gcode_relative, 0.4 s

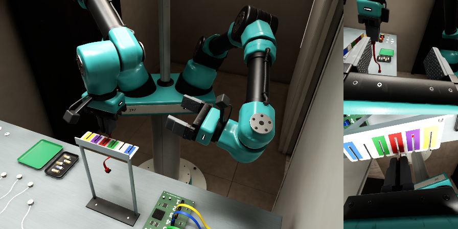R 647 -171 283, 0 0 -100, -44 -90 0, 4. L 648 18 324, -44 -87 22, -89 45 0, 94. Camera 1226 -31 744, -80 4 -59, 5 100 0

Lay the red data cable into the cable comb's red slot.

T1 G91 G1 X16.6 Y-8.0 Z-1.4 A0.0 B0.0 C0.0 S0.4
